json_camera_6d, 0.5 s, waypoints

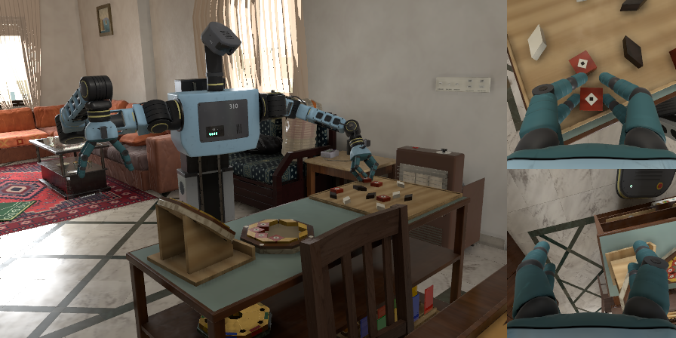R -412 -1 1251, 4 97 24, 89 -14 44, 112, tips 19 -66 131, 19 66 131, -19 66 131, -19 -66 131. L 467 29 1844, 20 91 -37, -96 10 -26, 15, tips 19 18 130, 19 -13 128, -19 -24 131, -19 24 131. Base. Camera 1342, -4 -97 -24
{"right": {"position": [-0.412, -0.001, 1.251], "rotation": [-0.463, -0.195, 0.865, 0.886, -0.140, 0.442], "gripper": 0.112, "thumb": [0.019, -0.066, 0.131], "index": [0.019, 0.066, 0.131], "middle": [-0.019, 0.066, 0.131], "ring": [-0.019, -0.066, 0.131]}, "left": {"position": [0.467, 0.029, 1.844], "rotation": [0.199, -0.410, -0.890, -0.960, 0.101, -0.261], "gripper": 0.015, "thumb": [0.019, 0.018, 0.130], "index": [0.019, -0.013, 0.128], "middle": [-0.019, -0.024, 0.131], "ring": [-0.019, 0.024, 0.131]}, "base": [0.000, 0.000, 0.000]}

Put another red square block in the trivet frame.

{"right": {"position": [-0.412, -0.001, 1.252], "rotation": [-0.463, -0.196, 0.865, 0.886, -0.142, 0.442], "gripper": 0.112, "thumb": [0.019, -0.066, 0.131], "index": [0.019, 0.066, 0.131], "middle": [-0.019, 0.066, 0.131], "ring": [-0.019, -0.066, 0.131]}, "left": {"position": [0.466, 0.009, 1.838], "rotation": [0.198, -0.410, -0.890, -0.960, 0.101, -0.260], "gripper": 0.030, "thumb": [0.019, 0.023, 0.131], "index": [0.019, -0.023, 0.131], "middle": [-0.019, -0.023, 0.131], "ring": [-0.019, 0.022, 0.131]}, "base": [0.000, 0.000, 0.000]}
